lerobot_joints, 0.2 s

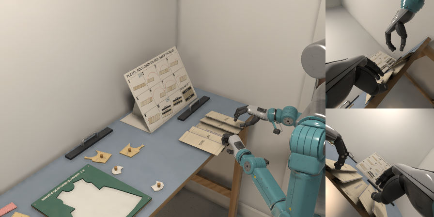R joints -7 14 -13 131 -2 -33 11, 478 -155 70, 66 16 -74, 72 17 68, 23, tips 15 27 124, 21 65 125, 4 66 125. L joints 0 9 -34 114 -13 -18 14, 458 -12 25, 63 -37 -68, -59 35 -73, 23, tips 15 -28 124, 21 -66 126, 4 -66 125. Torso joints 258. Base. Camera -129 1274 1056, 50 -69 -52, -81 -59 0
{"right_j1.pos": -6.5, "right_j2.pos": 13.6, "right_j3.pos": -12.8, "right_j4.pos": 131.3, "right_j5.pos": -2.1, "right_j6.pos": -33.1, "right_j7.pos": 11.3, "right_grip.pos": 24, "right_thumb_x.pos": 15.3, "right_thumb_y.pos": 27.3, "right_thumb_z.pos": 124.3, "right_index_x.pos": 21.5, "right_index_y.pos": 65.5, "right_index_z.pos": 125.0, "right_middle_x.pos": 3.7, "right_middle_y.pos": 65.6, "right_middle_z.pos": 125.2, "left_j1.pos": 0.0, "left_j2.pos": 8.6, "left_j3.pos": -33.8, "left_j4.pos": 114.0, "left_j5.pos": -12.8, "left_j6.pos": -17.7, "left_j7.pos": 14.4, "left_grip.pos": 23, "left_thumb_x.pos": 14.8, "left_thumb_y.pos": -28.3, "left_thumb_z.pos": 124.1, "left_index_x.pos": 21.3, "left_index_y.pos": -66.2, "left_index_z.pos": 125.8, "left_middle_x.pos": 3.8, "left_middle_y.pos": -65.5, "left_middle_z.pos": 125.1, "t1.pos": 257.7, "forward.pos": 0.0, "left.pos": 0.0, "turn_left.pos": 0.0}

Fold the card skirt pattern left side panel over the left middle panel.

{"right_j1.pos": -7.8, "right_j2.pos": 13.1, "right_j3.pos": -12.0, "right_j4.pos": 131.6, "right_j5.pos": -2.8, "right_j6.pos": -32.3, "right_j7.pos": 11.4, "right_grip.pos": 24, "right_thumb_x.pos": 15.2, "right_thumb_y.pos": 27.6, "right_thumb_z.pos": 124.2, "right_index_x.pos": 21.5, "right_index_y.pos": 65.5, "right_index_z.pos": 125.0, "right_middle_x.pos": 3.7, "right_middle_y.pos": 65.6, "right_middle_z.pos": 125.2, "left_j1.pos": 2.6, "left_j2.pos": 11.5, "left_j3.pos": -37.0, "left_j4.pos": 114.3, "left_j5.pos": -21.0, "left_j6.pos": -20.4, "left_j7.pos": 25.8, "left_grip.pos": 24, "left_thumb_x.pos": 15.0, "left_thumb_y.pos": -28.6, "left_thumb_z.pos": 124.2, "left_index_x.pos": 20.9, "left_index_y.pos": -66.2, "left_index_z.pos": 125.8, "left_middle_x.pos": 3.8, "left_middle_y.pos": -65.4, "left_middle_z.pos": 125.7, "t1.pos": 257.8, "forward.pos": 0.2, "left.pos": 0.0, "turn_left.pos": 0.0}
